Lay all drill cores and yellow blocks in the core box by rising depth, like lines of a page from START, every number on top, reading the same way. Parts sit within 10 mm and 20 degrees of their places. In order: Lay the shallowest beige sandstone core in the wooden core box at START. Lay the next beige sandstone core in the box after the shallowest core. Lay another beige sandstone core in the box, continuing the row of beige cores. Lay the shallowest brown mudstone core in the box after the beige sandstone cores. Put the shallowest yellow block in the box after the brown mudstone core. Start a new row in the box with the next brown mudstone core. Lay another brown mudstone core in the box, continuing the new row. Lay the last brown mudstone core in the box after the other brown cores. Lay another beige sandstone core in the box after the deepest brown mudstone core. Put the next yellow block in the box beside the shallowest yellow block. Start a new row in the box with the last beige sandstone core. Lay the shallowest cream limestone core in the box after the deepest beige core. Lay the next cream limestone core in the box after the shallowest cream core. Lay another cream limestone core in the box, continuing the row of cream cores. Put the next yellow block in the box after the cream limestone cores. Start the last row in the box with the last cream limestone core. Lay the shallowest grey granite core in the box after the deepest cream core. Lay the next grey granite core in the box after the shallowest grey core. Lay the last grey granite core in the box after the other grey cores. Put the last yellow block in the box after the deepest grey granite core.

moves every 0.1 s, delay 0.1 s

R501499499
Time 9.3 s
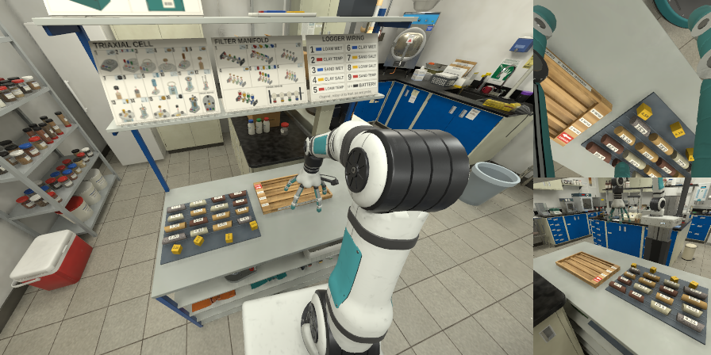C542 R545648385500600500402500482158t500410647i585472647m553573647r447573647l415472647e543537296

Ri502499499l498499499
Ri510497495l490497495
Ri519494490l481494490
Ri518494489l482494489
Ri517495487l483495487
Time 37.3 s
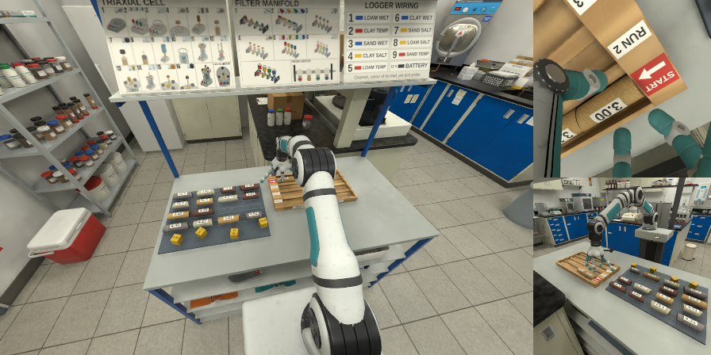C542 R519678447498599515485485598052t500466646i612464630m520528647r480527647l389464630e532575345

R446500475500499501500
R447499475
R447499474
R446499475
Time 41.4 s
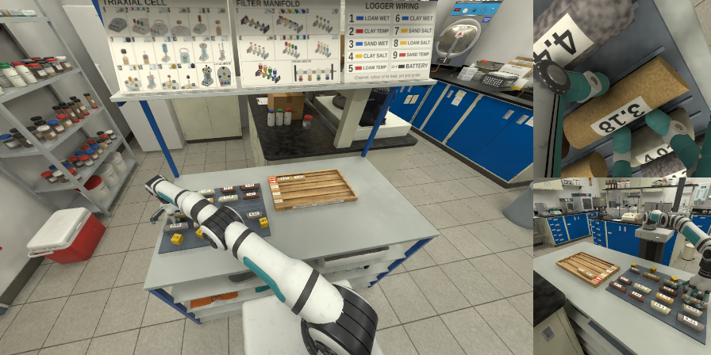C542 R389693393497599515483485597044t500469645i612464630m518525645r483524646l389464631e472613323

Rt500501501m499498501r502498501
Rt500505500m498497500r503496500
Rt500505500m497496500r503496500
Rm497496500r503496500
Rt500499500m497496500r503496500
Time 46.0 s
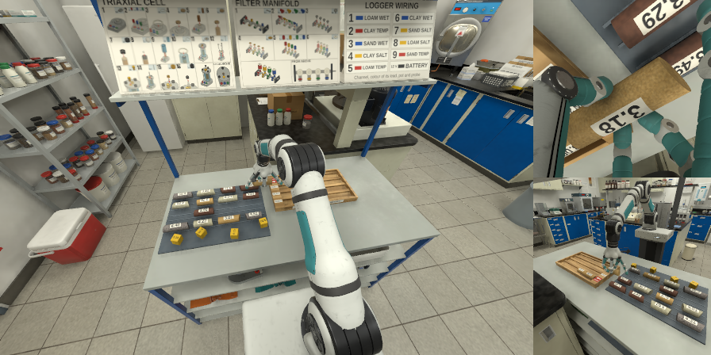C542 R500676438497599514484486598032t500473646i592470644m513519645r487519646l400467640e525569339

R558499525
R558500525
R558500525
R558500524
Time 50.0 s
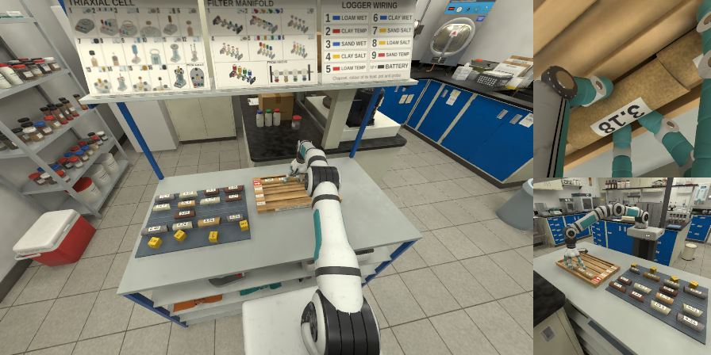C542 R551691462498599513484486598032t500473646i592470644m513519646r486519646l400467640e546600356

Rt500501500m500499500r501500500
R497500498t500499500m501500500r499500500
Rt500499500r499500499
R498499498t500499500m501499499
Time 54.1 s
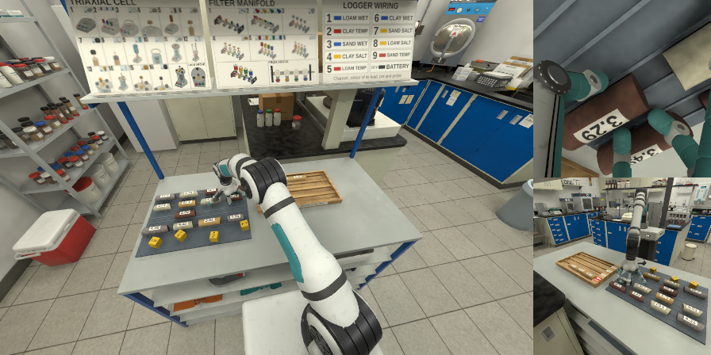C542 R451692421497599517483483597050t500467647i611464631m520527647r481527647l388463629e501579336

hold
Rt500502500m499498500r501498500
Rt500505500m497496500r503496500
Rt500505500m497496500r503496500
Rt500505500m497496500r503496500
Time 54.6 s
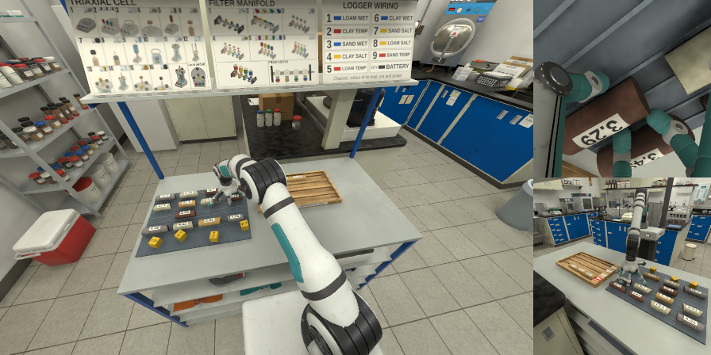C542 R451693421497599517483483597046t500469647i611464631m518525647r482525647l388463629e500579336

Rt500505500m497496500r503496500
Rt500501500m499499500r501499500
Rt500509495i500500499m495493496r505493496l502501502
Rt500518490i498501502m490486491r510486491l506502505
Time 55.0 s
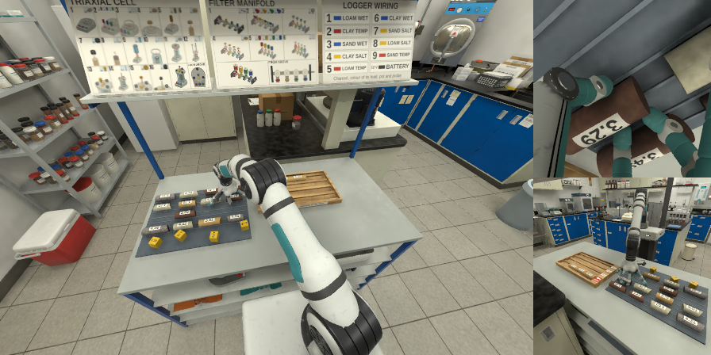C542 R451693421497599517483483597039t500473647i611464631m516522647r484522647l388463629e500579336

Rt500524486i495502504m487482488r513481488l506502505
Ri494502505m489482489r511482489l506502505
Ri494502505m491483491l506502505
Ri494502505l506502505
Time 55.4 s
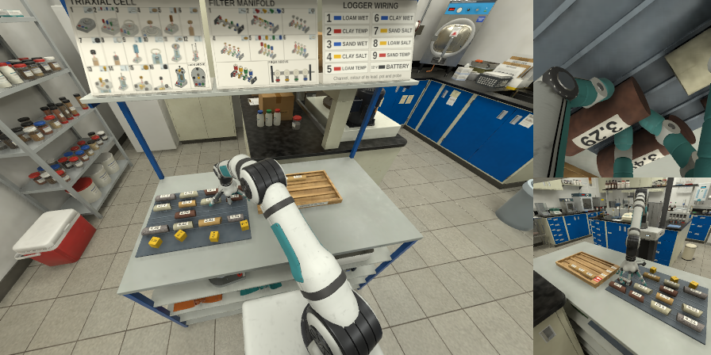C542 R451693421497599517483483597034t500475646i605466636m513521645r487521646l394466635e500579336

Ri496501503m492483491r509482490l506502504
Rl506502504
Rm492482491l506502504
R501498500l506502504
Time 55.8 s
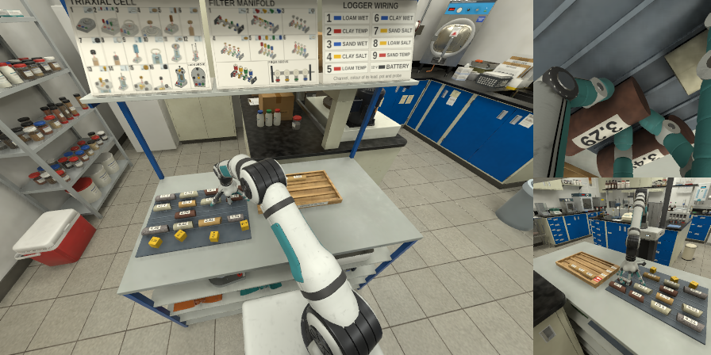C542 R451693421497599517483483597034t500475646i601467640m513521645r486521646l402468641e500579336

R500498500
hold
Ri499500500m493482491r508481490
hold
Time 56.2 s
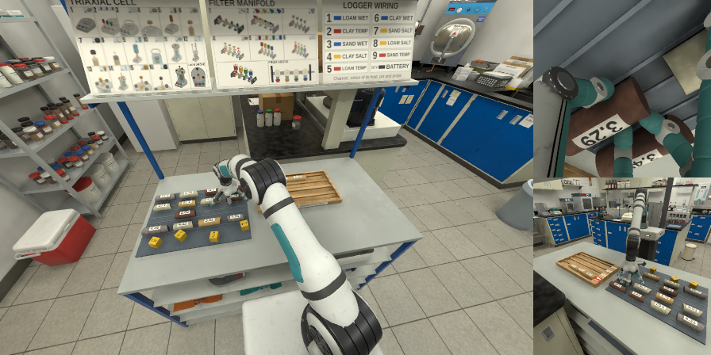C542 R451693421497599517483483597033t500475646i600468640m513521646r486521646l407470644e500579336

hold
R502489498i496501502r507481490l499500499
R502479496i494502503m494481491
R503465494i494502503l500500499
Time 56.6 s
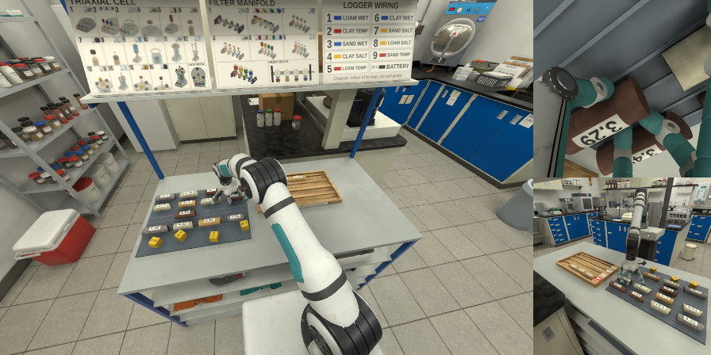C542 R451690420497599517483483597033t500475646i597468641m513520646r486520646l407470644e501578335

R508456494i495502503l502500501
R526463502i495502502l503501502
R544478512l504501502
R554491519m495481490r506480490l502501501
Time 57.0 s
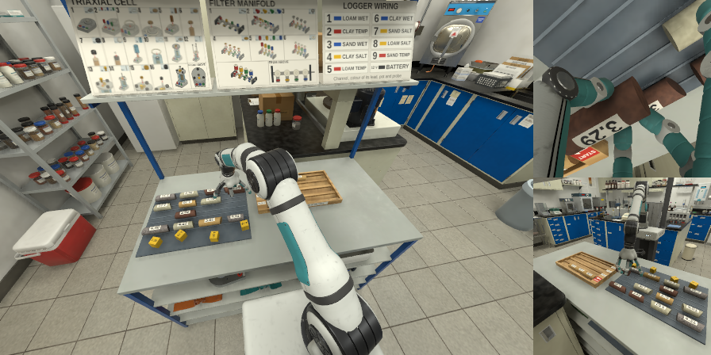C542 R459675421497598517483482597033t500474646i590471645m513520646r486520646l408470644e506568331

R556497521
R557500521
R557499521
R557499521
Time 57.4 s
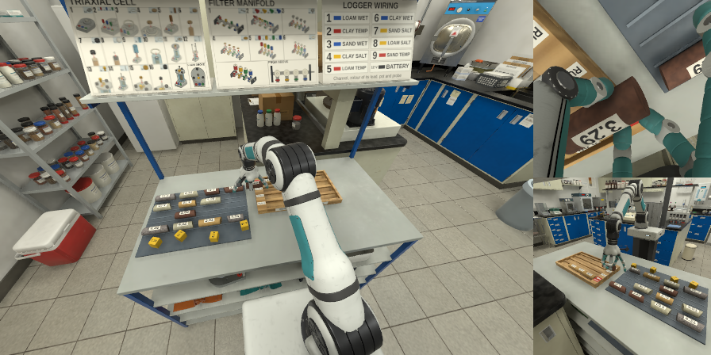C542 R483675430497599517483483597033t500474646i589471645m513520645r486520646l410471645e516566334

R557500521
R557500521m496481491l501500500
R556500521
R556500521500501500500
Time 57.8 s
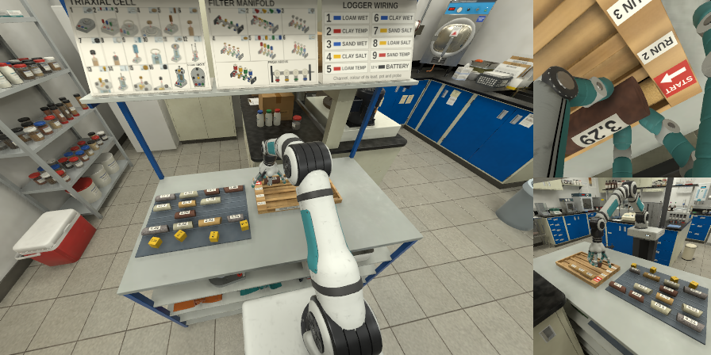C542 R508675440497599517483483597033t500474646i589471645m513520645r486520646l411471645e527568339

R557500521
R557500521m497481491r505481490
R557500521
R556500521
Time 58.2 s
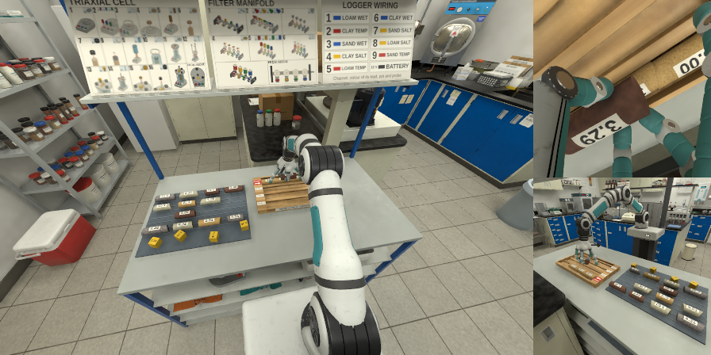C542 R532676449496599516483483597033t500474646i589471645m514519645r486520646l411471645e537573344

R556500521501501499500
R556500521
R556500521
R551501519t500524486r504480490
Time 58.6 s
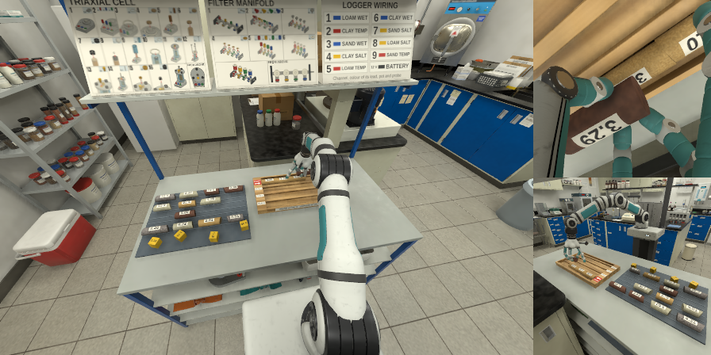C542 R557677459497599517484483597033t500474646i589471645m514519645r486520646l411471645e548584350

R544503516
R532503511m498482492
R521503506
R509500502
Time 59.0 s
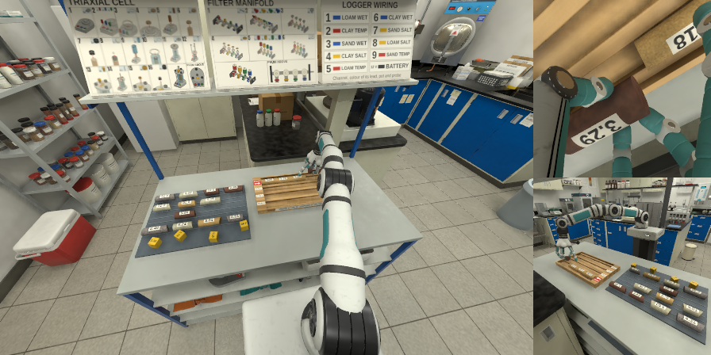C543 R574679465497599517484483597033t500474646i589471645m514519645r486520646l411471645e557602355

R502499500
hold
hold
Rm499482492r503480491
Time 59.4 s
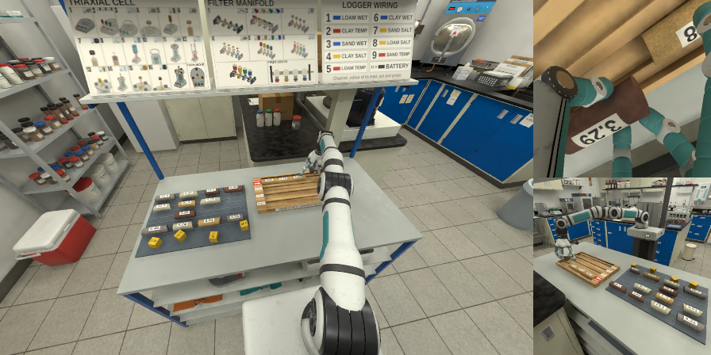C543 R576679466497598517484483597033t500474646i589471645m514519645r486520646l411471645e558606355

hold
R499498497
hold
hold
hold
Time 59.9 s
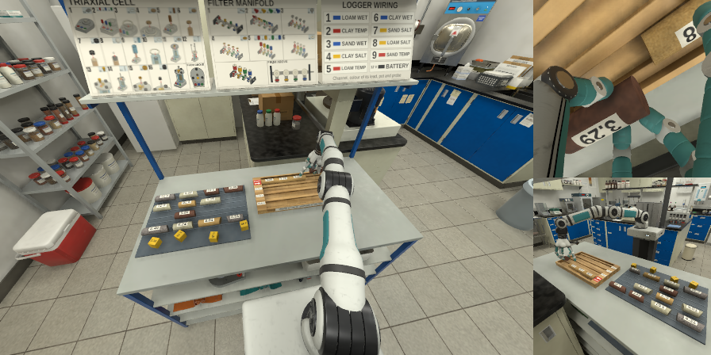C543 R576679466497598517484482597033t500474646i589471645m514519645r486519646l411471645e558605355

R497505497499500500500
R494512496
R493516497499500500500t500525486m500482493r502480491
R493516497
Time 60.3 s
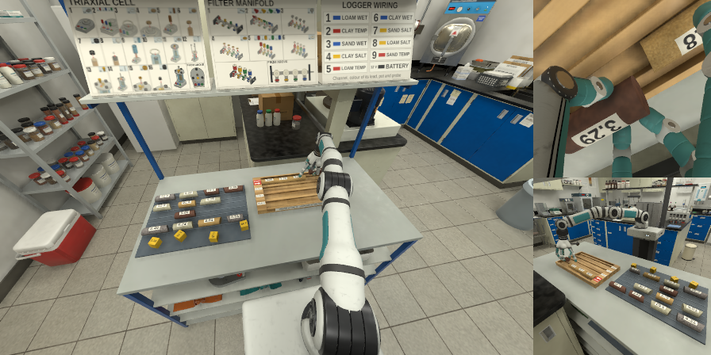C543 R574682465497599516484484597033t500474646i589471645m514519645r486519646l411471645e558606355

R493517497
R493515497500500499500
R493510497
R494505498
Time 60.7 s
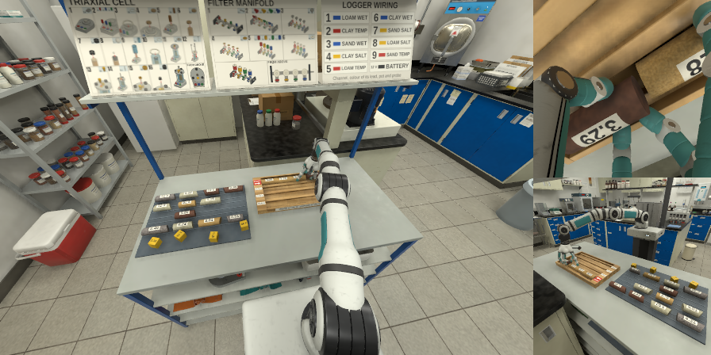C543 R571690465498599515484484597034t500474646i589471645m514519646r486519646l411471645e556608356

R497501498
hold
hold
R499502498t500513494m498492497r503491496
R499501498t500501500m500499500r500499500
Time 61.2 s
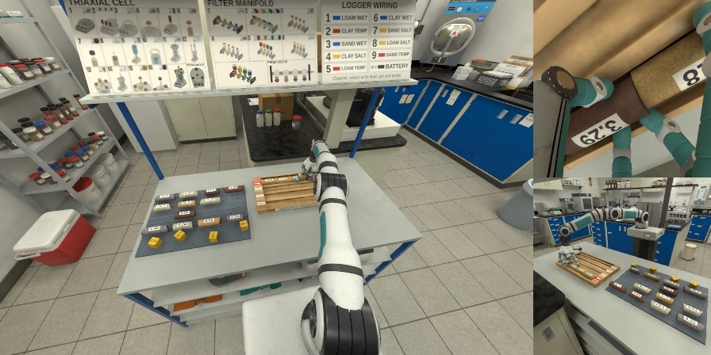C542 R570691465498599516484484597034t500474646i589471645m514520646r486520646l411471645e555608356

Rt500499500m501500500r499500500
R499500498m501500500r499500500
R499499498t500498500m502499499
R499497498t500498500i502499499m502500499r499500499l498499499
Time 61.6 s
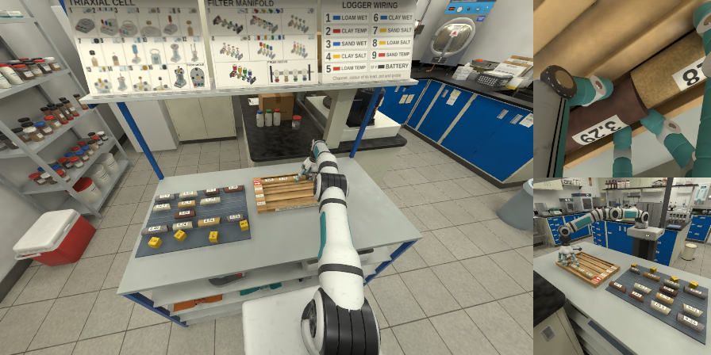C542 R570691465498599515484484597037t500473646i589471645m514522647r484522647l411471645e555608356

R499489498t500495500i503499499m504503499r497503499l497499499
R499479497m503503500
R492469493t500498500i506498497r498503500l494498497
R482465488500501501500t500499500i512496493m502502501r498503500l488496492
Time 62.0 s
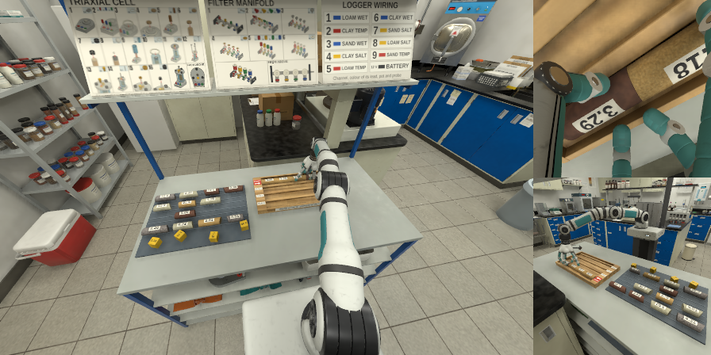C543 R570687464498599516484484597044t500468646i591470644m517524646r482524646l409470644e555604356

R470475482499502500500t500498501i515495490m502503501r498503501l487496492
R460491476499502500500i514495490l487496491
R453499472499502500500i510497493r499502500l490497492
R449499470499503500500t500499500i506498495m501501500
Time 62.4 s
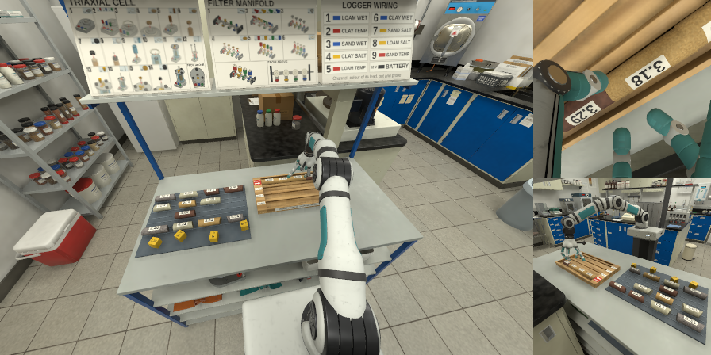C542 R557677457498599515486485598050t500466647i606465635m519526646r480527647l394466635e549586351

R447499469499503500500
R446500468499503501500i502499498l496499496
R447500468499502501500
R448499469499502500500i503499497
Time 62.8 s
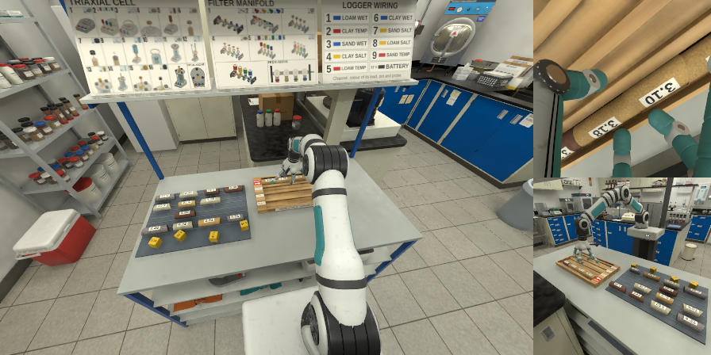C542 R534678444499599514491486599053t500465647i610464632m520527646r480528646l391465633e539571343

R447499469499503500500i501500499
R447500469499503501500
R448500469499502501500i502500498
R448500469498502501500
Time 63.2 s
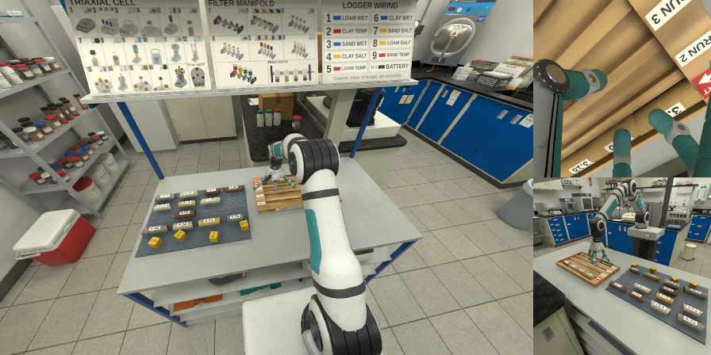C542 R510678431499599514495486599053t500465647i611464631m520527646r480528646l391465633e529564336

R447499469499503500500
R447500469499503500500
R448500469499503501500
R449500469499503501500i503499497
